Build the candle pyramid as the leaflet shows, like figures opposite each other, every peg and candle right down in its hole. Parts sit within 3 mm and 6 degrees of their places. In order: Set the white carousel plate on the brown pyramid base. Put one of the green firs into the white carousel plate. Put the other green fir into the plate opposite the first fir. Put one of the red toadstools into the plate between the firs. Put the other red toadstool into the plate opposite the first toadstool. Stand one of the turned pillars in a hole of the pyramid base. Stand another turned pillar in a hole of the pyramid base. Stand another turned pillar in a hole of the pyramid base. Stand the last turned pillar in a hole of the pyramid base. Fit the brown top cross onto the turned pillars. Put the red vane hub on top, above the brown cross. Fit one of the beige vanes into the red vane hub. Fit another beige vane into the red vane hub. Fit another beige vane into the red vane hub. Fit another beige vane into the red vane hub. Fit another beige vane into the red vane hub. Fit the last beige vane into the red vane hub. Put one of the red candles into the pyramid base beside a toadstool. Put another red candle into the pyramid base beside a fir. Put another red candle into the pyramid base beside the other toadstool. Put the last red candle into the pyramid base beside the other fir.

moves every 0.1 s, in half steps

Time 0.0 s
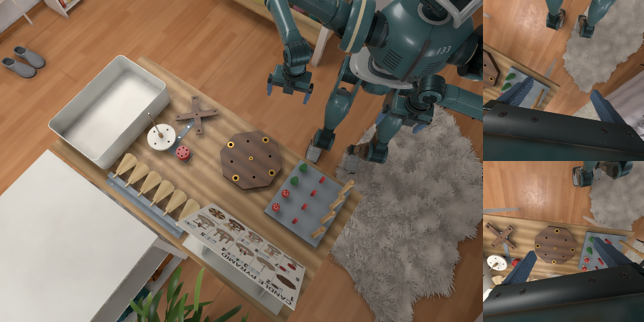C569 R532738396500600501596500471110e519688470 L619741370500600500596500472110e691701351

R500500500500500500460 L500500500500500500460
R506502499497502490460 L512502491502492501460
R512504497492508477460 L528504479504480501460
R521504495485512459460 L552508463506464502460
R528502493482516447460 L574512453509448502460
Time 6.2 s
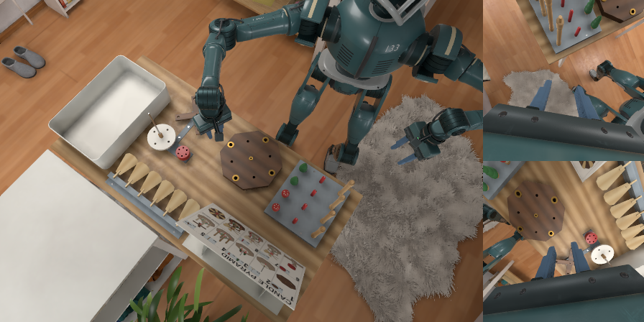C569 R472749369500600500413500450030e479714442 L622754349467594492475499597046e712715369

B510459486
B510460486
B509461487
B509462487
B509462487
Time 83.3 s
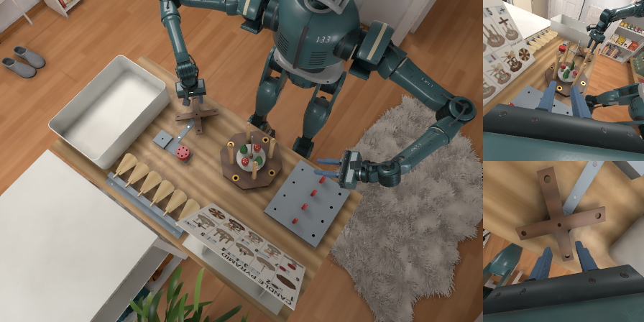C569 R445800430501600501401501486045e428728501 L554751339416547528532500595029e658725372

hold
hold
R500516500
R500532500
R498542501
R500538500
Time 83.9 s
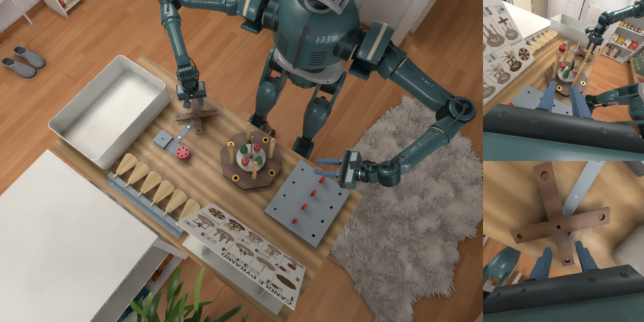C569 R445805430501600501401501486045e428730500 L554752340416547528532500595029e658725372

R500528500
R500516500
R500508500
hold
hold
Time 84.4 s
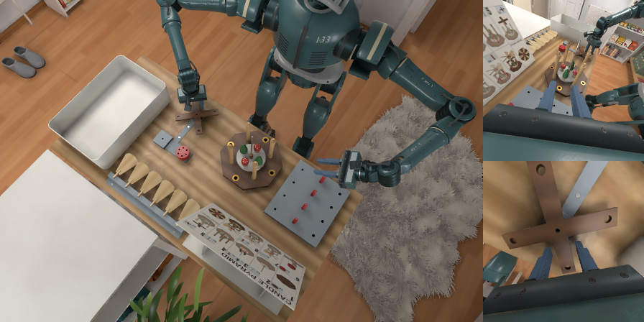C569 R445810430501600501401501486045e428731499 L554752340416547528532500595029e658725372

R500500500500500500460
R500500500500500500460
R500500500500500500460
R500500500500500500464
hold
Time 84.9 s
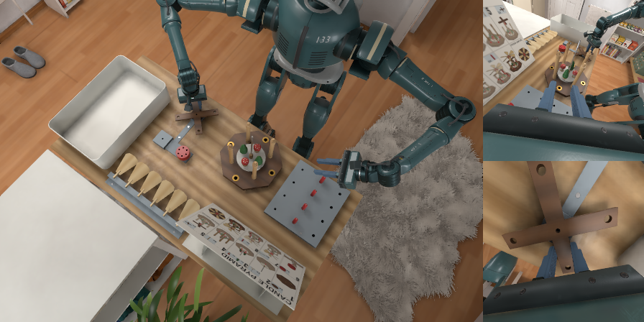C569 R445810430501600501401501486027e428731499 L554752340416547528532500595029e658725372

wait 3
R500494500
R502484499
R505464493
R512444487
R529430473
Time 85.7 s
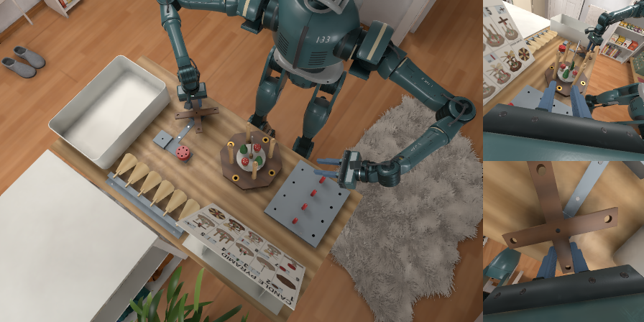C569 R446805429501600501401501486027e428729499 L554752340416547528532500595029e658725372

R546424458
R553420452e491486437
R555418450500502500500
R555418450
R555420450
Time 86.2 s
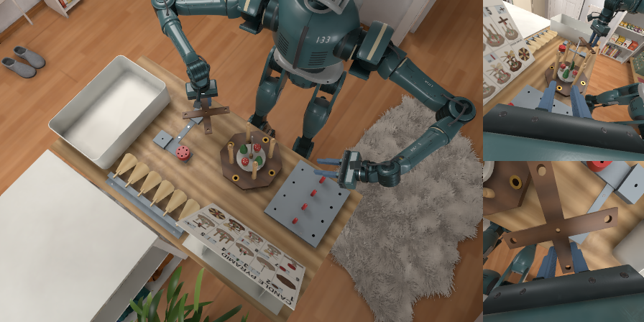C569 R459782417500600501401500487027e426726484 L554752340416547528532500595029e658725372

R556420449
R560424447
R563430444
R566436439
R569444436e530464406
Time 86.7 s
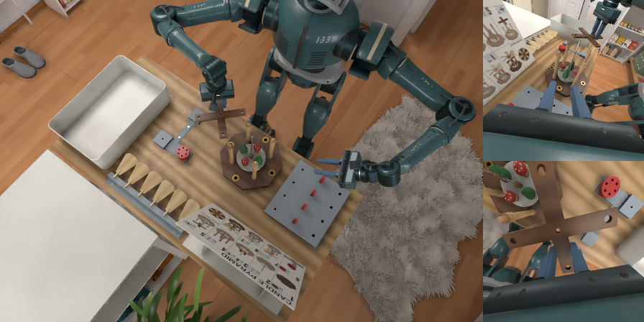C569 R475763403500600501401500487027e429720461 L554752340416547528532500595029e658725372

R572450433
R575458434
R575464434
R572466433499502498500
R564472440
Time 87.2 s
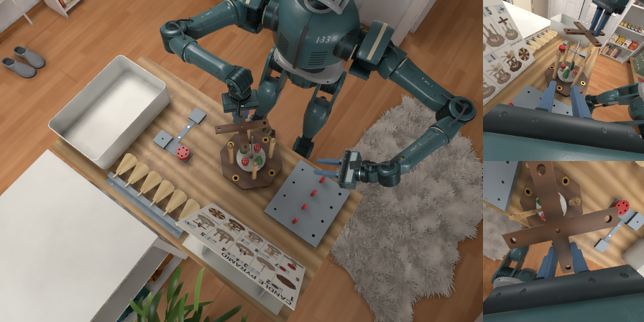C569 R494752385500600501401500487027e442712436 L554752340416547528532500595029e658724372

R546494458
R527512477
R511514491
hold
hold
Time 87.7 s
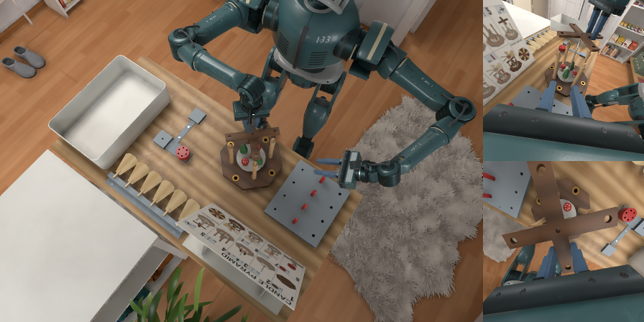C569 R501752379501600501401501488027e448712430 L554752340416547528532500595029e658724372

hold
R498510501
R498518501500498500500
R500518500
R500512500
R500510500
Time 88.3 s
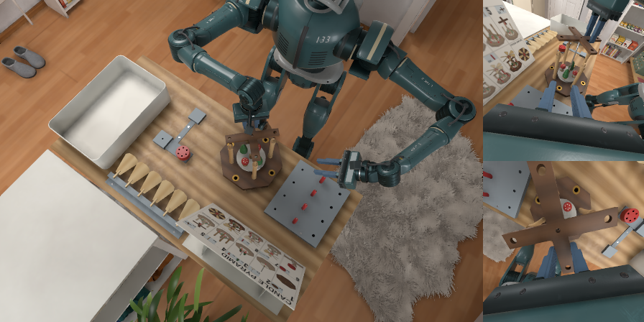C569 R501755379501600501401501487027e447713430 L554752340416547528532500595029e658725372

R500508500
R500506500
hold
hold
hold
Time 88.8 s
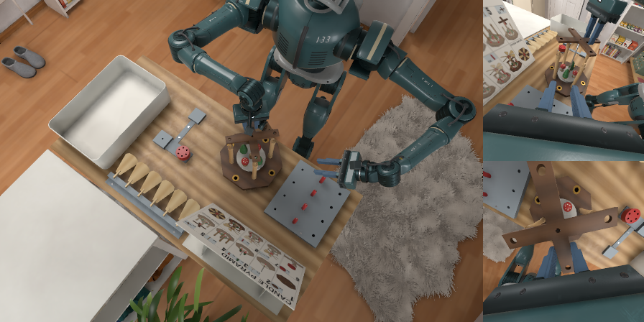C569 R501757379501600501401501487027e447714430 L554752340416547528532500595029e658725372

R500516500
R500534500
R500544500
R499538498
R500522500
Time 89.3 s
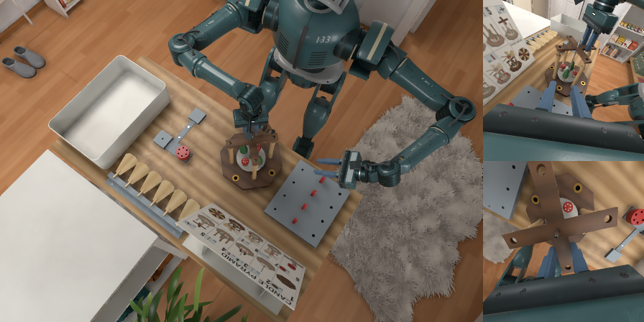C569 R501764379501600501401501487027e447718430 L554752340416547528532500595029e658725372

R500508500
R500500500
hold
R500500500
R500506500
R500512500
R500518500
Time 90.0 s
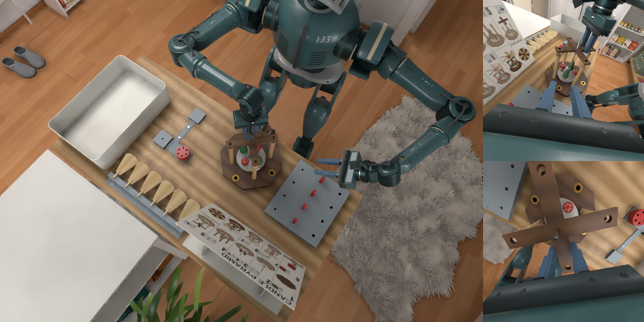C569 R501766379501600501401501487027e446719430 L554752340416547528532500595029e658725372

R500520500
R500520500
R500518500
R500512500
hold
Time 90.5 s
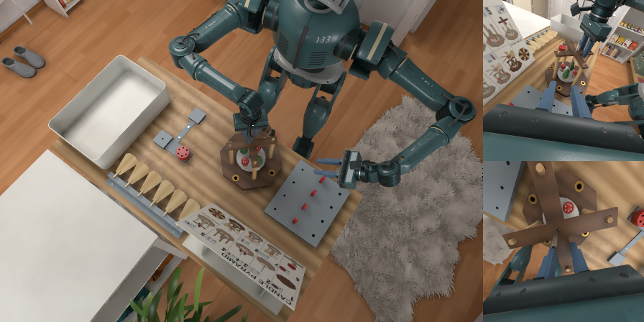C569 R501771379501600501401501487027e446721430 L554752340416547528532500595029e658724372

hold
R500502500500500500515
hold
hold
hold
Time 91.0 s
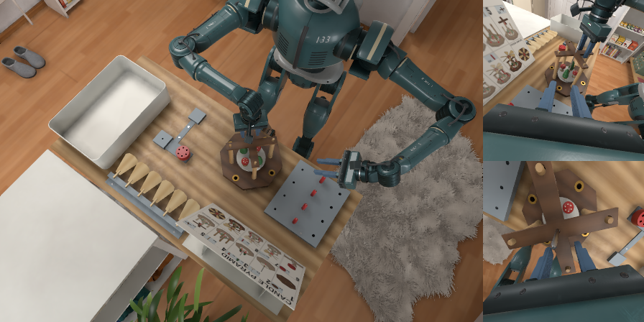C569 R501771379501600501401501487042e446722430 L554752340416547528532500595029e658725372

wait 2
R500488500
R500468500
R500444500
R500428500
R488436505500500500534
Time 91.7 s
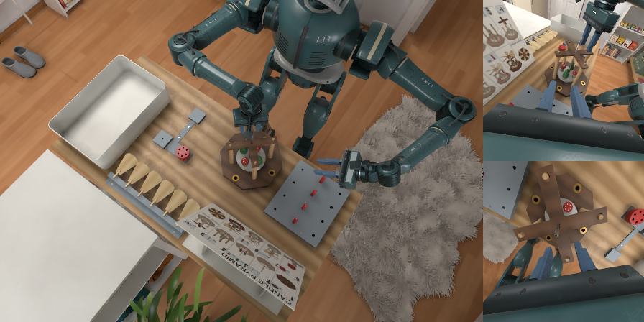C569 R501763379501600501401501487042e447717430 L554752340416547528532500595029e658725372

R465462511500496500500
R441498517500492500500
R424538522500490500500
R416562525501490502500
R411568526501488502500
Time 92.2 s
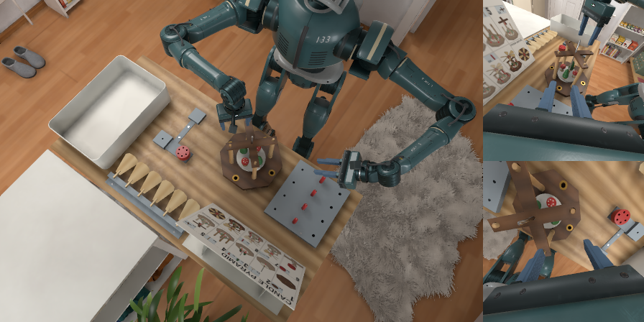C569 R486763384501600501402501480076e438719441 L554752340416547528532500595029e658725372

R411566526500488500500
R413566527500488500500
R414566526500490500500
R414568526500490500500
R413568527500488500500e481518561
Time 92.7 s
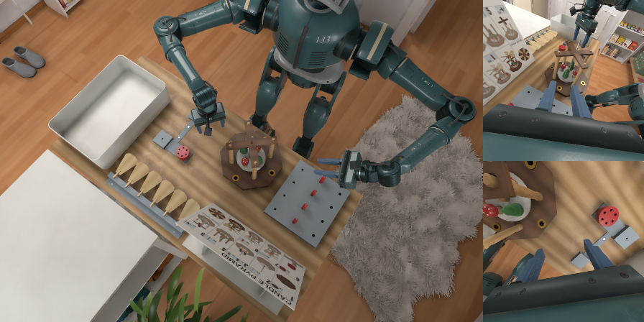C569 R465779390501600501404501471076e430727458 L554752340416547528532500595029e658725372

R413566527500488500500
R414564526498488501500
R420562524498490501500
R430554520500492500500
R448540516501494502500
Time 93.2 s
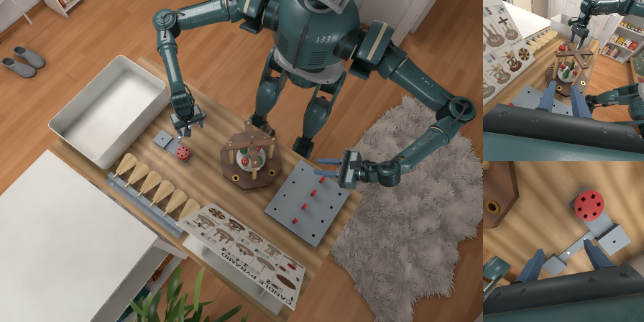C569 R442797397501600500408502461076e428732469 L554752340416547528532500595029e658724372

R469524510501496502500
R488508505
hold
hold
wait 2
B501501500
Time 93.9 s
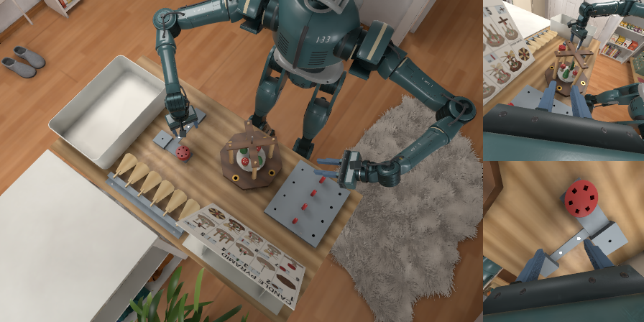C569 R438800398501600501409501459076e428732471 L554752340416547528532500595029e658724372

B509504499
B523510497
R499502496 B536516495
R498504494500500500500 B543519495
R500502497 B541518495
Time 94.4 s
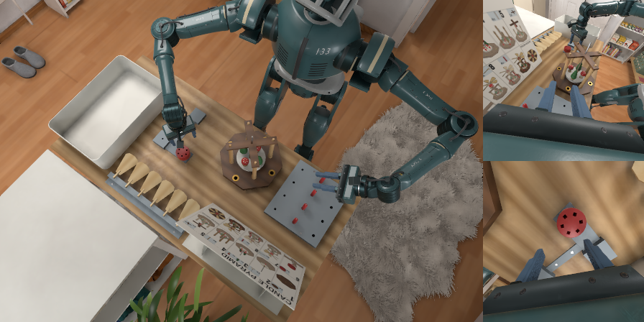C569 R436800388501600501408501460076e427732458 L552752328416547529532500595029e656724356

B532514496
B516508498
hold
hold
hold
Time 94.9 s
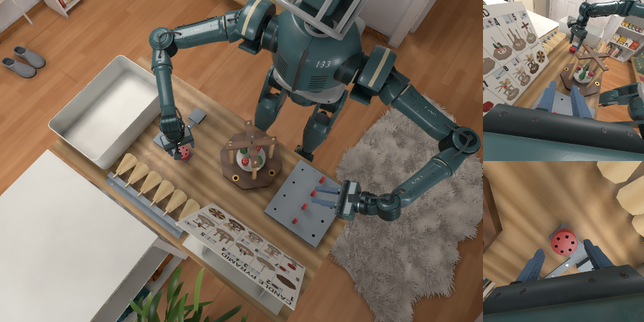C569 R435800377501600501408501461076e426732450 L550751316417547530533500594029e654724346

hold
hold
hold
R497518500
R496536498503502500500
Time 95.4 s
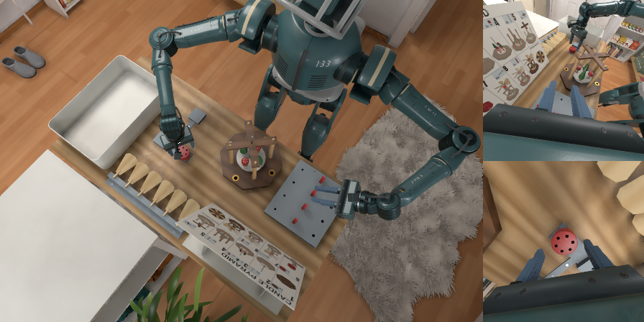C569 R435800377501600500408501461076e426733450 L550752316417547530533500594029e654724346

R499546499
R499544499
R500532500
R500518500
R500508500
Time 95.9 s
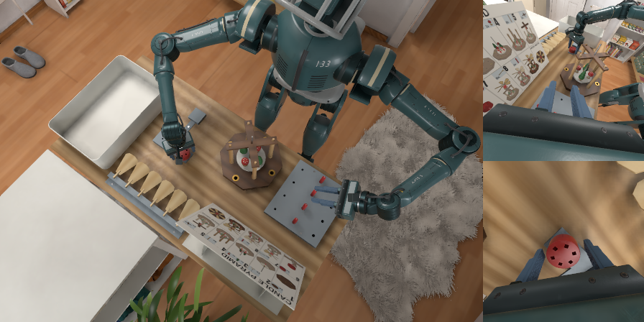C569 R435811376501600502408502462076e427737448 L550752316417547530533500594029e654724346

hold
hold
R500500500500500500460
R500500500500500500460
R500500500500500500460
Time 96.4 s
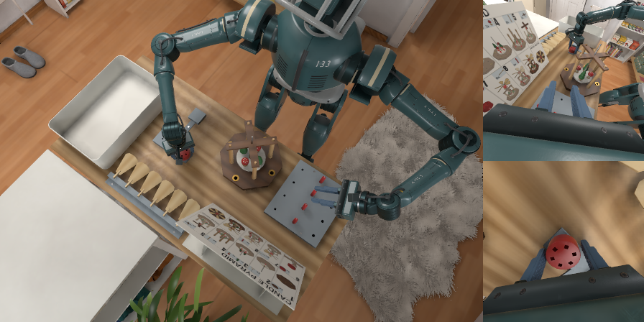C569 R434811377501600502408501462061e427737448 L550752316417547530533500594029e654724346

R500500500500500500460
R500500500500500500490
R500500500500500500490
R500500500500500500490
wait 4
R500494500
R501484499
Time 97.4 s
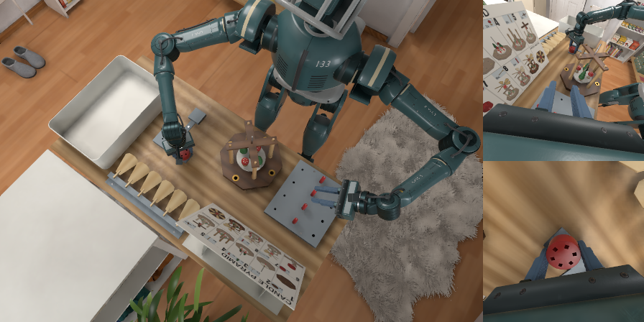C569 R434810377501600502408501462055e427737448 L550752316417547530533500594029e654724346

R507466496
R516448494
R538432485499500499500
R556424479
R568422474
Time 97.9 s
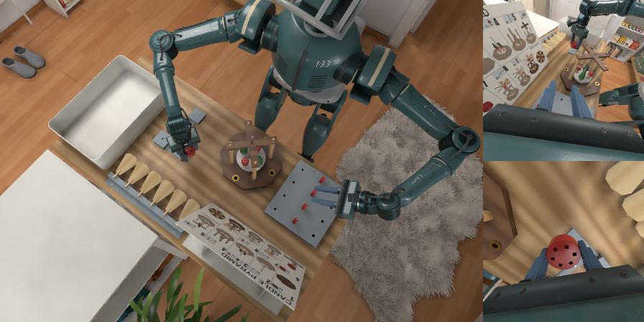C569 R442796374501600501408501462055e426732446 L550752316417547530533500594029e654724346

R568424474500500500500
R570422473
R568424477e510470457
R571424480500500500500e511464455
R575426485
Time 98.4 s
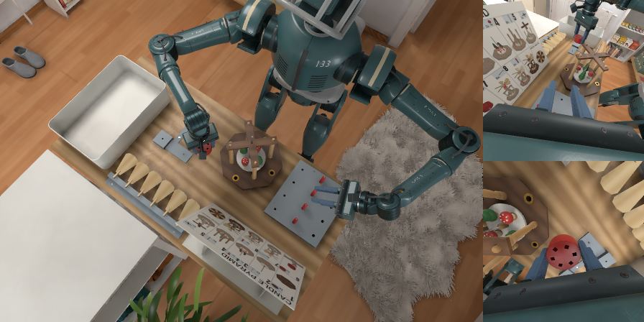C569 R462775368500600501408501462055e429725436 L550752316417547530533500594029e654724346

R580428488500502500500
R581430492
R584434498
R586436504
R587440508
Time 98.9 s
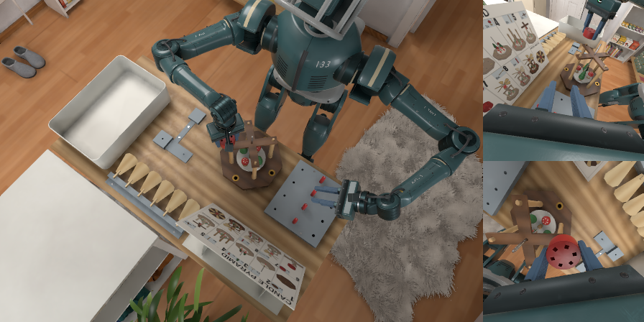C569 R483757367500600501407500463055e434717423 L550752316417547530533500594029e654725346

R589442510e531448459
R584444511e533440462
R576452510500502500500e533446468
R555478508e524478473
R532504503e512500484
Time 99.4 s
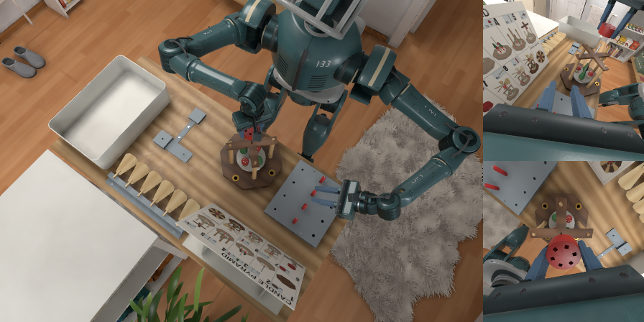C569 R501746369499600500407499464055e442705414 L550752316417547530533500594029e654724346

R513510502e503504495
hold
hold
R500500500
R500502500
R500512500
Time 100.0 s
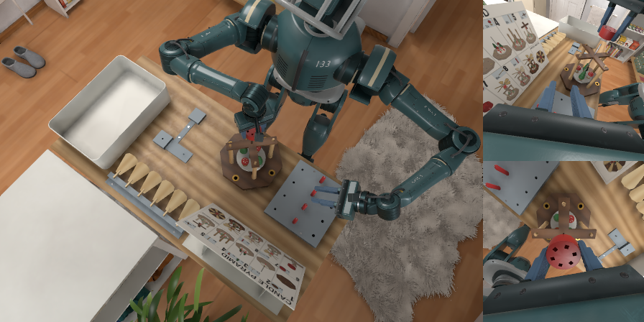C569 R502748370500600501407500464055e443706413 L550752316417547530533500594029e654724346

R500522500500498500500
R499528501
R499526501
R500520500
R499514499
